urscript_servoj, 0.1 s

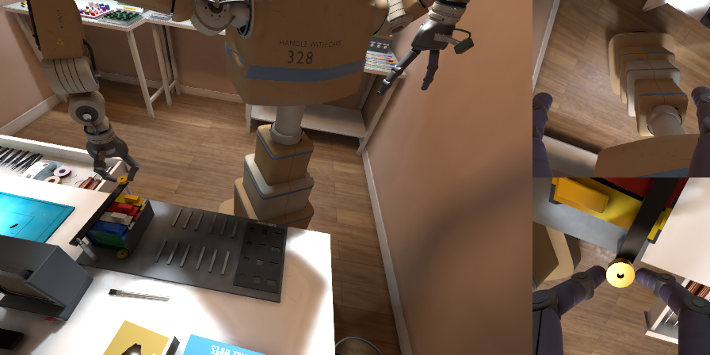R joints 25 111 -86 113 -28 -1 -167, 88 -585 125, 0 0 -100, -19 -98 0, 26, tips 0 -22 146, 0 21 146. L joints 143 20 -103 119 -68 45 -77, 281 144 438, 0 0 -100, 0 -100 0, 126, tips 0 75 146, 0 -74 147. Torso joints 571. Base. Camera 682 -431 689, -61 33 -72, 38 92 11
servoj([0.4361, 1.9388, -1.4988, 1.9688, -0.4942, -0.0155, -2.9127]) # right
rq_move(202) # right
set_thumb([0.000, -0.022, 0.146]) # right
set_index([0.000, 0.021, 0.146]) # right
servoj([2.4911, 0.3430, -1.8020, 2.0804, -1.1951, 0.7869, -1.3524]) # left
rq_move(0) # left
set_thumb([0.000, 0.075, 0.146]) # left
set_index([0.000, -0.074, 0.147]) # left
set_torso([0.571])
set_base([0.000, 0.000, 0.0000])

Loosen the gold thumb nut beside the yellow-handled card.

servoj([0.4406, 1.9698, -1.4706, 1.9881, -0.5245, 0.0024, -2.8802]) # right
rq_move(182) # right
set_thumb([0.000, -0.027, 0.145]) # right
set_index([0.000, 0.026, 0.146]) # right
set_base([0.000, 0.000, 0.0001])
